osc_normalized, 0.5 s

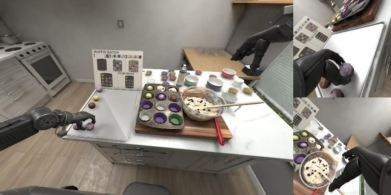R 477 -276 1292, 0 0 -100, 100 0 0, 81, tips 13 -10 103, 18 89 104, 3 90 105, -11 90 102, -24 88 86. L 377 354 954, 1 0 -100, -87 50 -1, 37, tips 13 -12 104, 20 -63 105, 6 -62 105, -9 -34 53, -18 -33 48. Base. Camera 134 9 1440, 71 7 -70, 11 -99 0

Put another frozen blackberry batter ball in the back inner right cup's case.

[0.000, 0.000, 0.000, 0.000, 0.000, 0.000, -1.00, 0.000, 0.000, 0.000, 0.000, 0.000, 0.000, 0.000, 0.000, 0.000, 0.000, 0.000, 0.000, 0.000, 0.000, 0.000, 0.132, -0.401, 0.397, -0.001, 0.001, 0.115, 0.45, 0.000, 0.000, 0.000, 0.000, 0.000, 0.000, 0.000, 0.000, 0.000, 0.001, -0.003, -0.016, -0.002, 0.000, -0.015, 0.000, 0.000, 0.000]
